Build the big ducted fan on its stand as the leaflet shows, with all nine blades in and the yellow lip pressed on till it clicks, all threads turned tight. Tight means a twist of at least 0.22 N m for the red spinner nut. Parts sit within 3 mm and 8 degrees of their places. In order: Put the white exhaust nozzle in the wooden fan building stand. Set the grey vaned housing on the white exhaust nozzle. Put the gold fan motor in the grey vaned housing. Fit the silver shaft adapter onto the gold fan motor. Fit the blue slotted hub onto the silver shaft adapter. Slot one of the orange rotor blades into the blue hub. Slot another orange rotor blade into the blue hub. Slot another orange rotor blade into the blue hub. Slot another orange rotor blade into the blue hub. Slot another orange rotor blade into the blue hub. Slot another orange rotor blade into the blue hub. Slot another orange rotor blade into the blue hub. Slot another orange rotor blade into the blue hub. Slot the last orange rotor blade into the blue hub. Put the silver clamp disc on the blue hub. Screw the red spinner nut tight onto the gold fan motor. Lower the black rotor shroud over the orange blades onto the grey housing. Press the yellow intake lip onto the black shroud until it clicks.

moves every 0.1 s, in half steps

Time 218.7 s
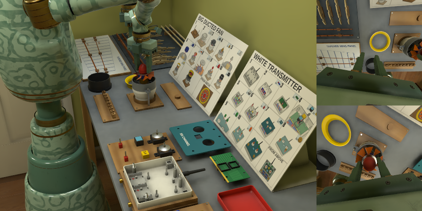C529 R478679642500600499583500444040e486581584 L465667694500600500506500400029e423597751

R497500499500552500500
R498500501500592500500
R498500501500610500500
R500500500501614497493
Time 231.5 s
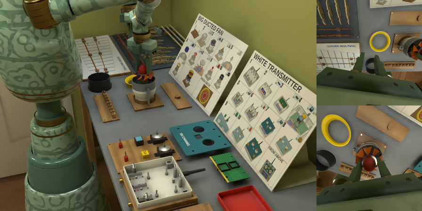C529 R478679642500600500583500445043e486582584 L465667694500600500506500400029e423597751

R497500499500548500483
R497500499500596500500
R497500499500616500500
R497500499499616498500
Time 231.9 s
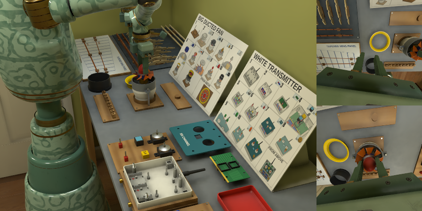C529 R478679642500600500532500405035e487584582 L465667694500600500506500400029e423597751

R498500501499616498500
R498500501500616500500
R498500501502616499500
R497500499502614499500
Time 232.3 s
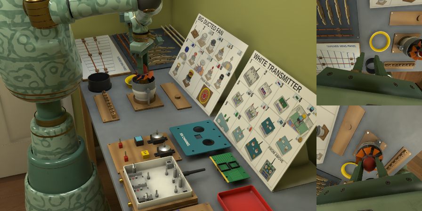C529 R477679642500600499449499414035e487588580 L465667694500600500506500400029e423597751

R498500501502616499500
R498500501500616500500
R499500503500616500500
R499502503502616499500
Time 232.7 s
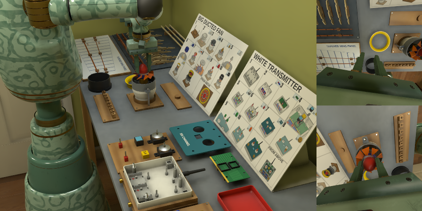C529 R477679642499600498402499482035e488593577 L465667694500600500506500400029e423597751

R499502503501616497500
R501502502501616497500
R501502502501616497500
R500502500501612497500
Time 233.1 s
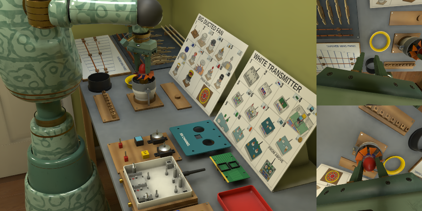C529 R477679642499600499422500563035e488599575 L464667694500600500506500400029e423597751

R500502500501584497500
R501500502502554499500
R503500501500538500500
R503500501500534500500
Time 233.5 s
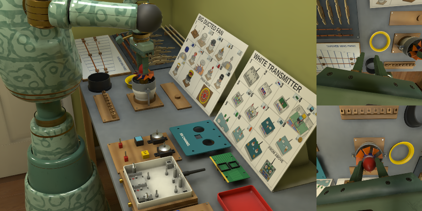C529 R477679642499600499453500588035e487603573 L464667694500600500506500400029e423597751

R503502501500526500500
R503502501501518497500
R502502499501514497500
R503500501500514500500
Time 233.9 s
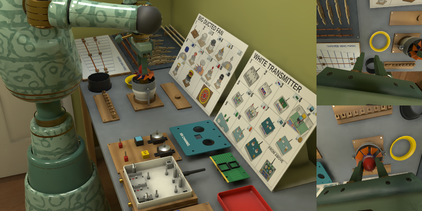C529 R477679642499600499464500593035e487604573 L464667694500600500506500400029e423597751

R503500501500514500500
R502502499500512500500
R502502499500512500500
R500500500500500500500
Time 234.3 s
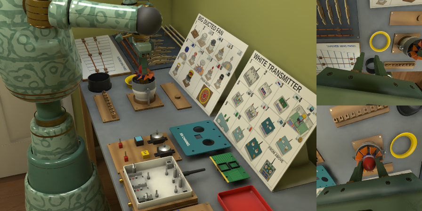C529 R477679642499600499471500596035e487605573 L464667694500600500506500400029e423597751

hold
hold
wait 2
R499500498500502500500
R499500498500506500500
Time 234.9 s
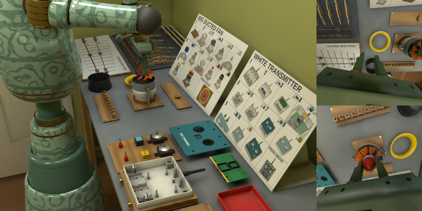C529 R477679642499600499470500595035e487605573 L465667694500600500506500400029e423597751

hold
hold
R500500500500500500500
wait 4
R500500500500506500500
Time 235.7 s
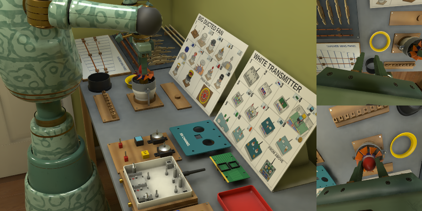C529 R477679642499600500472500596035e487605573 L464667694500600500506500400029e423597751

R500500500500512500500
R500500500500516500500
R499500498500516500500
R499500498500512500500
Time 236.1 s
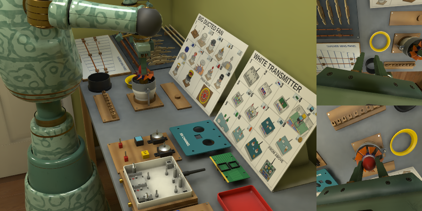C529 R477679642499600500480500598035e487605572 L465667694500600500506500400029e423597751

R499500498500510500500
hold
R500498500500506500500
R500498500500506500500
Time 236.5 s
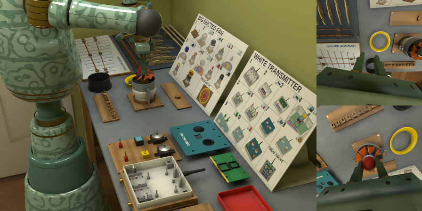C529 R477679642499600500484500599035e487606572 L465667694500600500506500400029e423597751

R500498500499508498500
R499498498499510498500
R497498499500514500500
R500498500500516500500
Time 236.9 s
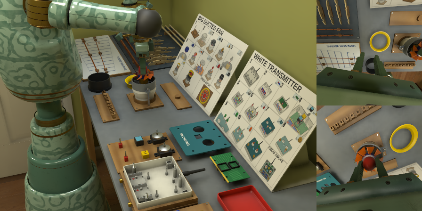C529 R477679642499600500491500600035e487606572 L465667694500600500506500400029e423597751

R500500500500516500500
R500500500500512500500
R499500498500508500500
R499498498500508500500
